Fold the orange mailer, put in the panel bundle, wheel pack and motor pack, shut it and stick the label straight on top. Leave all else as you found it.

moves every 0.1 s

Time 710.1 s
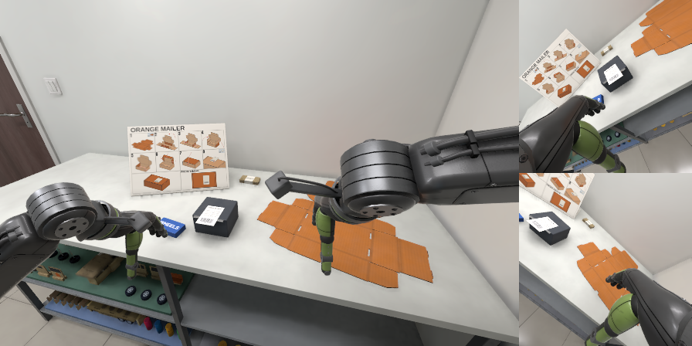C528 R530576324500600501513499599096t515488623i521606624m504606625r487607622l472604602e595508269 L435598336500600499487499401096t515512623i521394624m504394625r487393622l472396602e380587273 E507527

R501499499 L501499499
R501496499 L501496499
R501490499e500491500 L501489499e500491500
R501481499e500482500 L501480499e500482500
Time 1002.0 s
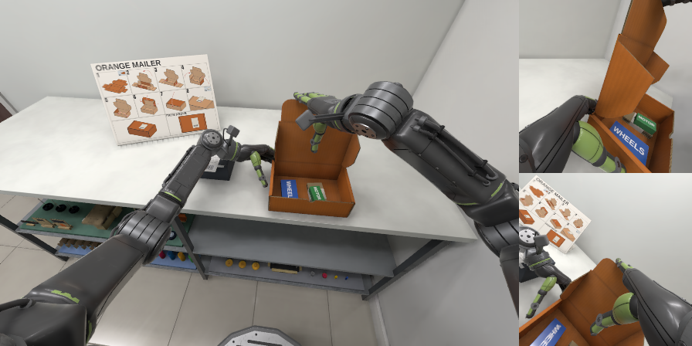C546 R531577358493594532480467592096t515505624i528648591m505653602r482647595l462624584e601574289 L512621366565559452440500420096t515513622i521392623m503392625r487392621l472395601e438604301 E507546

Rr500498502l501497504 Li500501500
Ri500502497l501497504
Ri500504493l500498502
Rl500500501 Li501502501
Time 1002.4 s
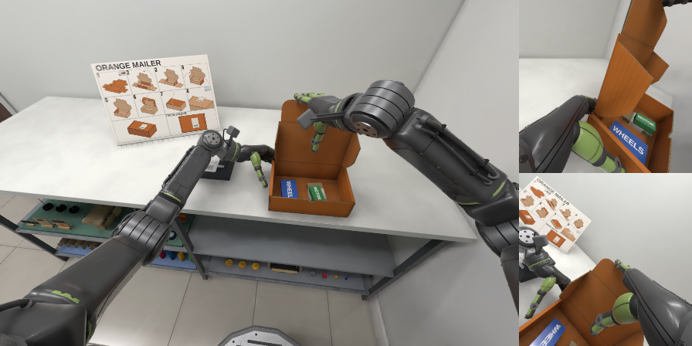C546 R532577358493594532480467592096t515505624i527647592m505653602r482645597l462623586e601574289 L512621366565559451440500420096t515513622i521392623m503392625r487392621l472395601e438604301 E507546

Ri500502496l499500500
Ri500500501l499500500 L501499499
Ri500499501l499500499
Ri500498503l500501498 L501499498i501502501
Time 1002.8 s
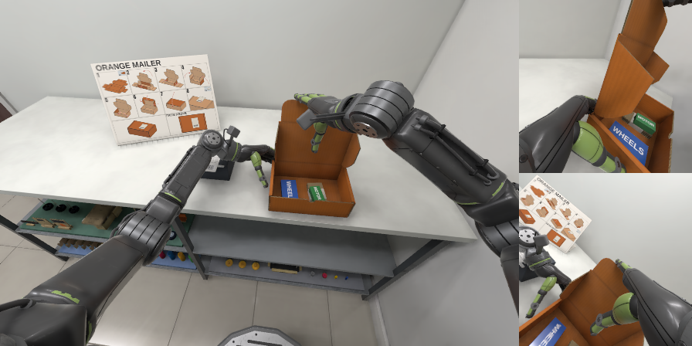C546 R532578358493594532480467592096t515505624i527647592m505653602r482645597l461624584e601574289 L512621366565559452440500420096t515513622i521392623m503392625r487392621l472395601e438604301 E507546

Ri500496504
Ri500495506l501500500
Ri500495505l500499502 Li500503501
R500499499i499493507
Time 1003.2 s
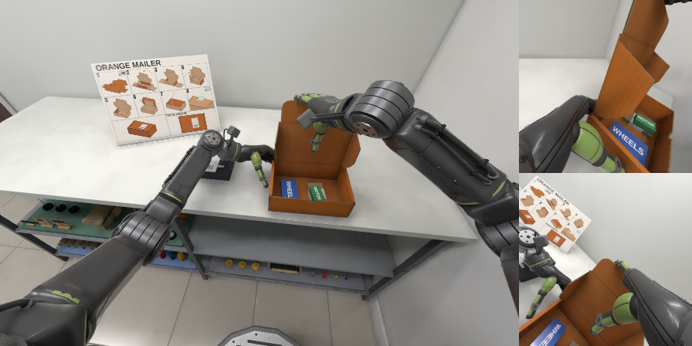C546 R531577358493594532480467592096t515505624i527644596m505653602r482645597l462624584e601574289 L512621366565559452440500420096t515513622i521392623m503392625r487392621l472395601e438604301 E507546

Ri499493508l500499501
R500501499
R500503499i499498503
Ri499500500
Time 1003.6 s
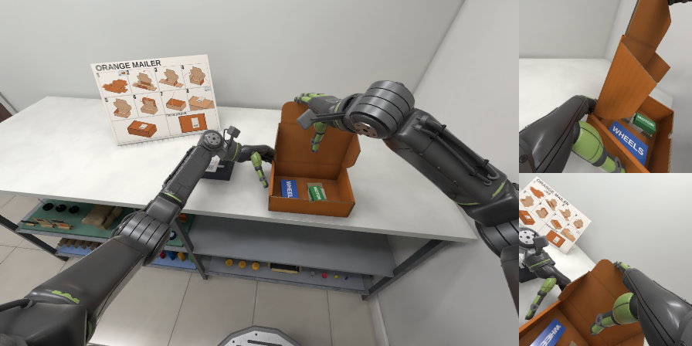C546 R531577358492594533480467592096t515505624i527641600m505653602r482645597l462623585e601574289 L512621366565559452440500420096t515513622i521392623m503392625r487392621l472395601e438604301 E507546

Ri499502498 Li501503501
Ri500502497
Ri501501498 Li500504501
Ri501499500
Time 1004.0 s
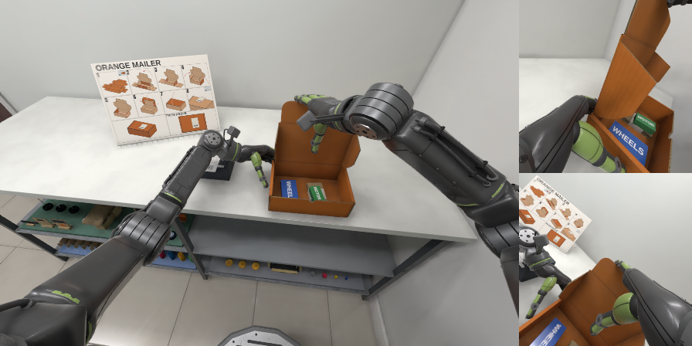C546 R532578358493594532480467592096t515505624i527645595m505653602r482645597l462623585e601574288 L512621366565559452440500420096t515513622i521393623m503392625r487392621l472395601e438604301 E507546

R499501499i501498503
R499501498i501496505
R499501498i500494507
Ri500492509
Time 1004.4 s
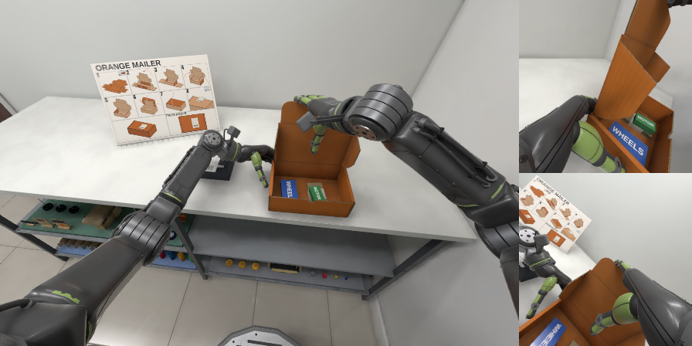C546 R531578358492594532480467592096t515505624i527645595m505653602r482645597l462623585e601575288 L512621366565559452440500420096t515513622i521393623m503392625r487392621l472395601e438604301 E507546

R500502499i499493508
Ri499494508 Li501503502
hold
R498506490502500500500i498494506
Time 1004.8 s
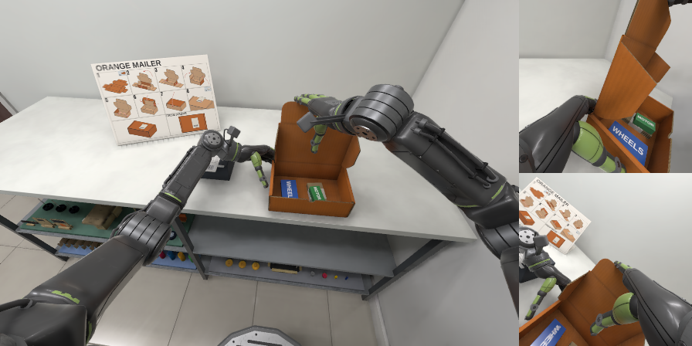C546 R531578358492594534480465592096t515505624i527643597m505653602r482645597l462623585e602575288 L512621366565559452440500420096t515513622i521392623m503392625r487392621l472395601e439604301 E507546

R497510478506500501500i498496505
R497512472507500501500i499498501
R497512473506500501500i501499500
R497513475504500501500i502504494
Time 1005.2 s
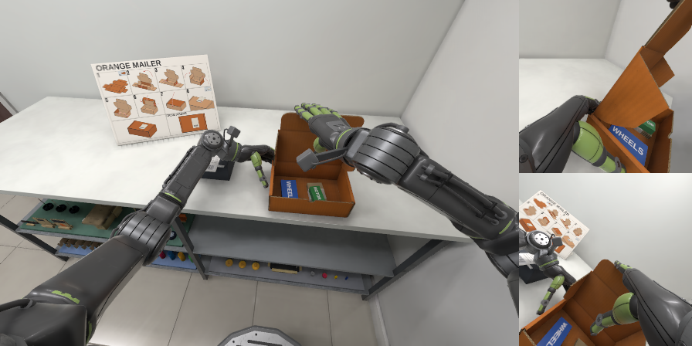C546 R530581348489588546481453586096t515505624i527645596m505653602r482645597l462623585e605581283 L512621366565559452440500420096t515513622i521393624m503392625r487392621l472395601e438604302 E507546

R497513476503500500500
R498512478502500500500i502504493 Li500503501
R497510480502500500500i501504493l500499502
R498510482i501504493l500498503
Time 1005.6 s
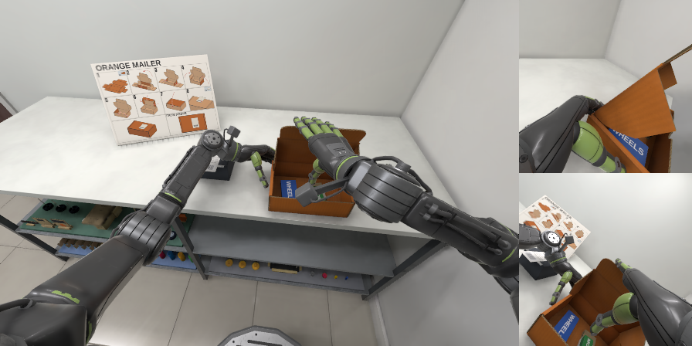C546 R529586339489586550481449584096t515505624i528648590m505653602r482645597l461625583e607586278 L512621366565559452440500420096t515513622i521394624m503392625r487392621l472395601e438604301 E507546

R498510484500500500500i500503494l501497505e504505493
R498510486500500501500i499499501l501495506e503505493
R498512486500500501500i499498503l501494507e502507492
R498517486i499498503l498500499
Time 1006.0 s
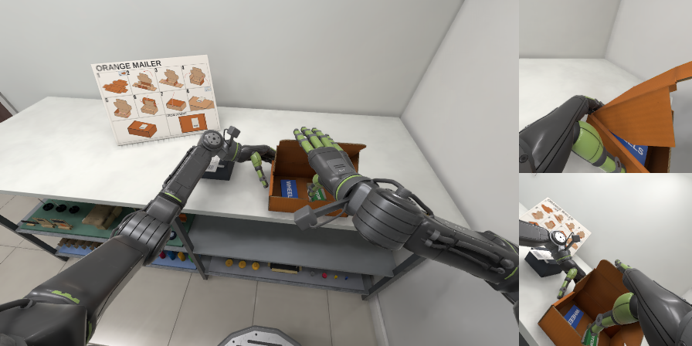C546 R528590333489585552481447583096t515505624i527646594m505653602r482645597l463622587e609589275 L512621367565559452440500420096t515513622i521393624m503392625r487392621l472395601e438604302 E507546

R499522488497500500500l497503495
R501526492491500499500l496503495 Li500503501
R504529498485500498500i500501498l496503495
R506524511482500498500i501502497l495503495
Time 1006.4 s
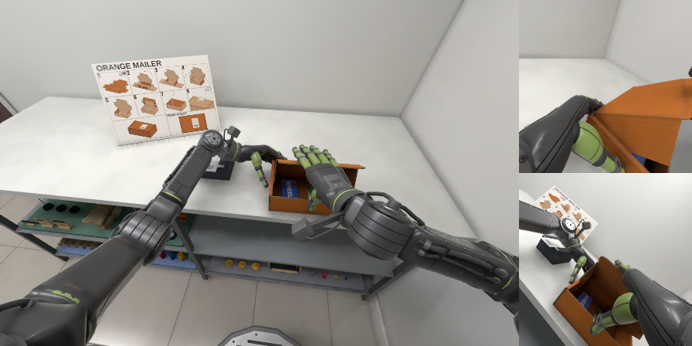C546 R529599330492589544481455587096t515505624i527646594m505653602r482645597l460625583e609592273 L512621367565559452440500420096t515513622i521393624m503392625r487392621l472395601e439604302 E507546

R505509519483499498500i501504493l498503495
R502489510487499498500i502504493l502499501
R499473496492500498500i501504493l504496506
R497465494495500499500i500501498l503496506e494477520 Li500501501
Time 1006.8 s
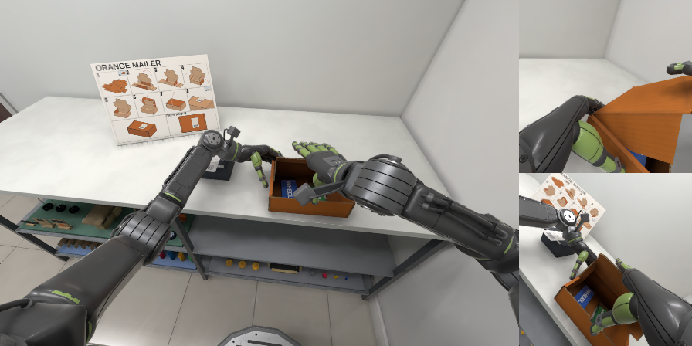C546 R530596333494596526479473594096t515505624i528648590m505653602r482645597l460626581e607585279 L512621366565559452440500420096t515513622i521394624m503392625r487392621l472395601e438604301 E507546

R497462498496500499500i499502497
R497460503497500499500i499502497
R498459506498500500500
R500459511498500500500i500498503 Li501499500
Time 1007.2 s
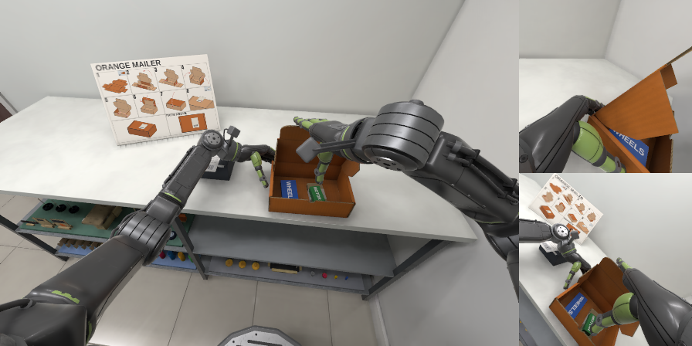C546 R529580334495598521479478595096t515505624i527650588m505653602r482645597l461623585e603574287 L512621366565559452440500420096t515513623i521395625m503392625r487392621l472395601e438604301 E507546

R501459515498500499500i500496506
R502459518497500499500i500496506 Li500498499
R502460519
R501473513499500500500
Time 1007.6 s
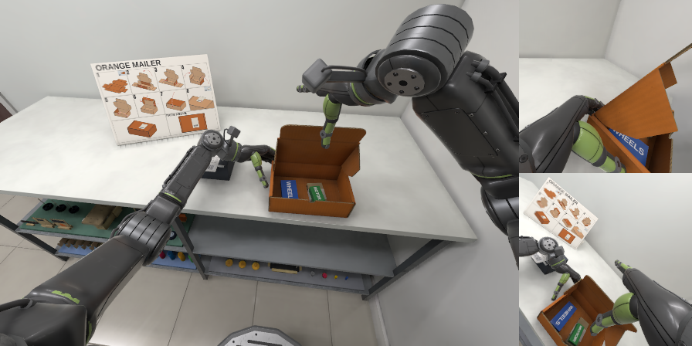C546 R530560343496598517479482596096t515505624i527646595m505653602r482645597l461623585e598563294 L512621366565559451440500420096t515513623i521393624m503392625r487392621l472395601e438604301 E507546

hold
R500498499
hold
hold
hold
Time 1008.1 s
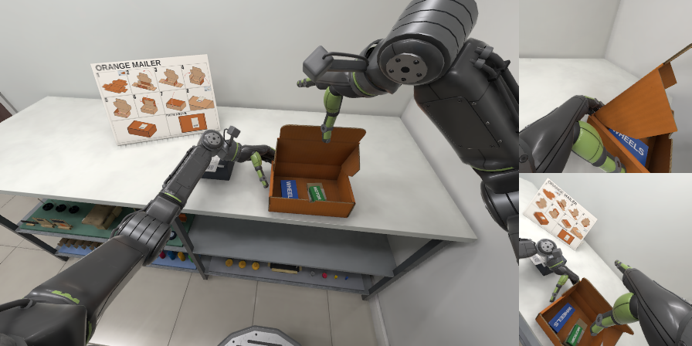C546 R530559343496598517479483596096t515505624i527646595m505653602r482645597l461623585e597561294 L512621366565559451440500420096t515513623i521393624m503392625r487392621l472395601e438604301 E507546

hold
R501499500
hold
R500499499
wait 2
Rt501484499
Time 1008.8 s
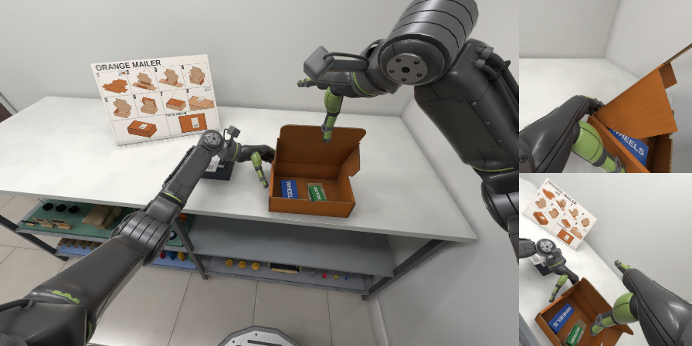C546 R531560344496598517479483596096t515504624i527646595m505653602r482645597l461623585e597561294 L512621366565559451440500420096t515513623i521393624m503392625r487392621l472395601e438604301 E507546

Rt501477496
Rt501475493
Rt508476490
Rt509484492
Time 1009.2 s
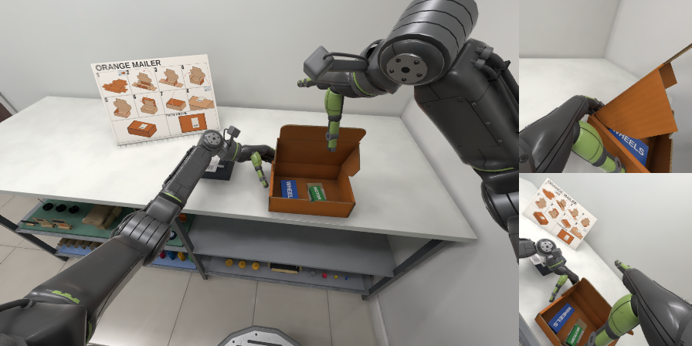C546 R531560344496598517479483596096t521473617i527646595m505653602r482645597l461623585e597561294 L512621366565559451440500420096t515513623i521393624m503392625r487392621l472395601e438604301 E507546

Rt512491495
Rt515497497
Rt514499497
Rt517499496
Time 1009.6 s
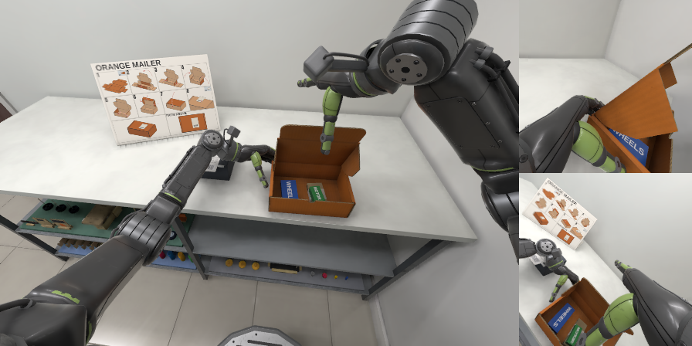C546 R531560344496598517479483596096t538468612i527646595m505653602r482645597l461623585e597561294 L512621366565559451440500420096t515513623i521393624m503392625r487392621l472395601e438604301 E507546

Rt516500496
Rt514500496
Rt517500493
Rt512500494
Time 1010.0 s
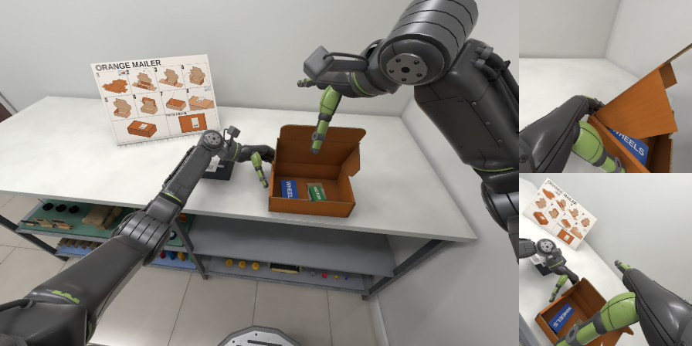C546 R531560344496598517479483596096t560470606i527646595m505653602r482645597l461623585e597561294 L512621366565559451440500420096t515513623i521393624m503392625r487392621l472395601e438604301 E507546

Rt521515496i500499501
Rt530552495
Rt523594483i500499501
Rt485610471i500499501
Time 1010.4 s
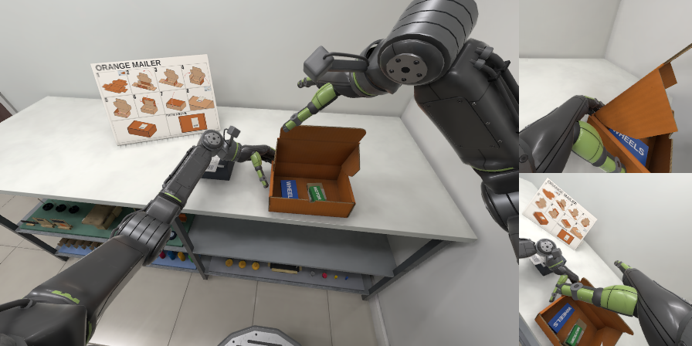C546 R531560344496598517479483596090t597543592i527644596m505653602r482645597l461623585e597561294 L512621366565559451440500420096t515513623i521393624m503392625r487392621l472395601e438604301 E507546

Rt466579477l499499500
Rt468537490
Rt486510498l499500500
Rt490505499
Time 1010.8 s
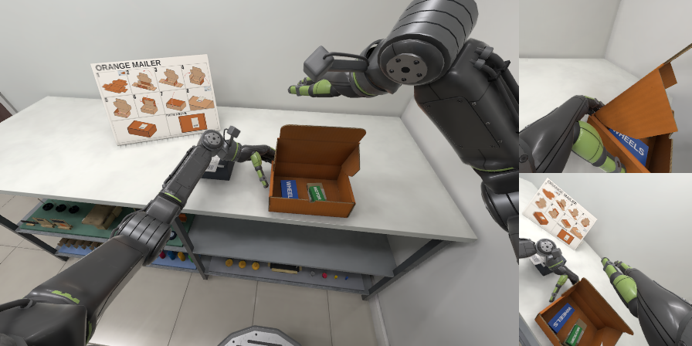C546 R531560344496598517479483596033t562601575i527643597m505653602r482645597l460623585e597561294 L512621366565559451440500420096t515513623i521393624m503392625r487392621l472395601e438604301 E507546

R500501498501500500500
R500509497508500500500
R499518496515499500500t498501500
R499522496517499501500
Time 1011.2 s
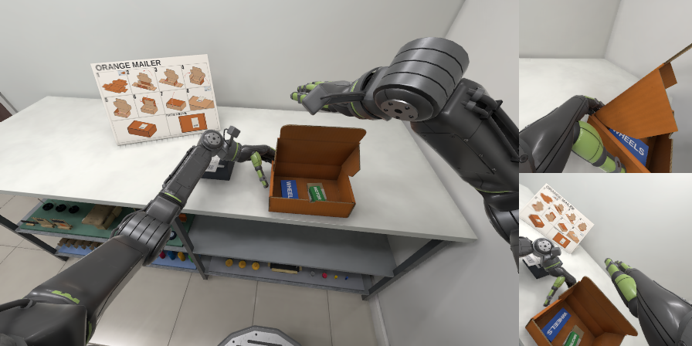C546 R530565343496595531478468592030t556604575i527643597m505653602r482645597l460623585e600566292 L512621366565559451440500420096t515513623i521393624m503392625r487392621l472395601e438604301 E507546

R499522496517499501500
R499523496518499501500e515526479
R499523496518499501500
R499523495518500501500
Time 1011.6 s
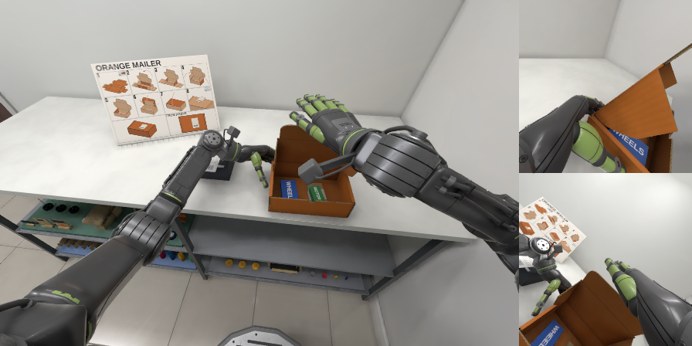C546 R530574343494585553478447582029t555604575i527643597m505653602r482645597l460623585e607578283 L512621366565559451440500420096t515513623i521393624m503392625r487392621l472395601e438604301 E507546

R499522496518500501500
R499522497518499501500
R499522497517499501500
R499520498514500501500
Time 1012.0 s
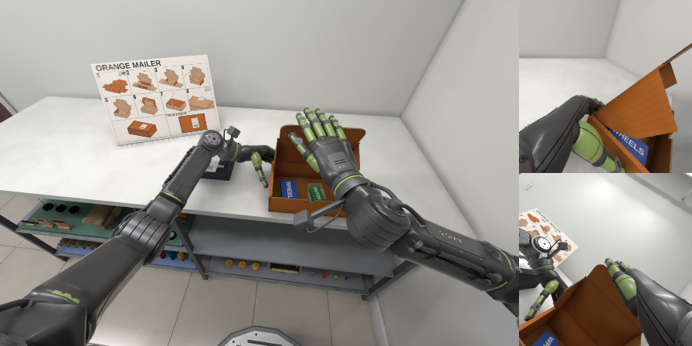C546 R529585342492566575478426563029t555604575i527643597m505653602r482645597l460623585e610592271 L512621366565559451440500420096t515513623i521393624m503392625r487392621l472395601e438604301 E507546

R499518500511500500500
R500515503507500500500e501510488
R501511505503500500500
R500505503
